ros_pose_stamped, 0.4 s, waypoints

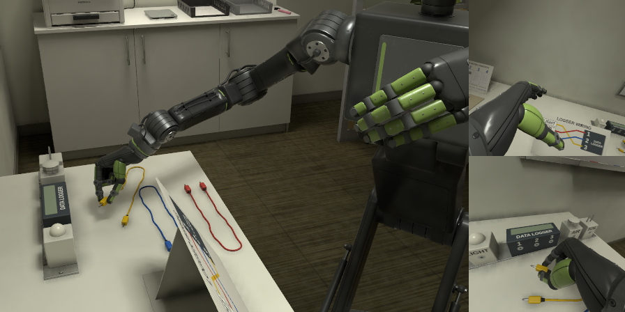R 396 -607 61, 49 12 -86, 27 -96 1, 3, tips 16 32 124, 16 56 126, 6 45 63, -10 41 56, -22 42 51. L 527 72 493, 4 -76 -65, -98 9 -17, 96, tips 15 12 123, 21 -106 124, 4 -106 125, -13 -107 122, -28 -104 102. Base. Camera 1120 249 719, -75 -49 -45, -56 83 2
right_pose: {position: {x: 0.3959, y: -0.6074, z: 0.0607}, orientation: {x: -0.956, y: -0.133, z: -0.259, w: 0.028}}
right_gripper: {position: 0.0026}
right_thumb: {thumb_x: 0.0162, thumb_y: 0.0325, thumb_z: 0.1244}
right_index: {index_x: 0.0162, index_y: 0.0556, index_z: 0.1258}
right_middle: {middle_x: 0.0062, middle_y: 0.0447, middle_z: 0.0630}
right_ring: {ring_x: -0.0099, ring_y: 0.0413, ring_z: 0.0563}
right_little: {little_x: -0.0216, little_y: 0.0416, little_z: 0.0513}
left_pose: {position: {x: 0.5274, y: 0.0723, z: 0.4925}, orientation: {x: 0.587, y: -0.691, z: 0.336, w: 0.254}}
left_gripper: {position: 0.0960}
left_thumb: {thumb_x: 0.0150, thumb_y: 0.0120, thumb_z: 0.1231}
left_index: {index_x: 0.0211, index_y: -0.1056, index_z: 0.1242}
left_middle: {middle_x: 0.0040, middle_y: -0.1062, middle_z: 0.1253}
left_ring: {ring_x: -0.0126, ring_y: -0.1069, ring_z: 0.1215}
left_little: {little_x: -0.0281, little_y: -0.1044, little_z: 0.1022}
base: {forward: 0.0000, left: 0.0000, turn_left: 0.000}

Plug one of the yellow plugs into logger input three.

right_pose: {position: {x: 0.3901, y: -0.6245, z: 0.0691}, orientation: {x: -0.965, y: 0.006, z: -0.263, w: -0.008}}
right_gripper: {position: 0.0000}
right_thumb: {thumb_x: 0.0165, thumb_y: 0.0430, thumb_z: 0.1212}
right_index: {index_x: 0.0181, index_y: 0.0440, index_z: 0.1216}
right_middle: {middle_x: 0.0062, middle_y: 0.0450, middle_z: 0.0628}
right_ring: {ring_x: -0.0105, ring_y: 0.0424, ring_z: 0.0558}
right_little: {little_x: -0.0210, little_y: 0.0409, little_z: 0.0517}
left_pose: {position: {x: 0.5275, y: 0.0723, z: 0.4925}, orientation: {x: 0.587, y: -0.691, z: 0.336, w: 0.254}}
base: {forward: 0.0000, left: 0.0001, turn_left: 0.000}
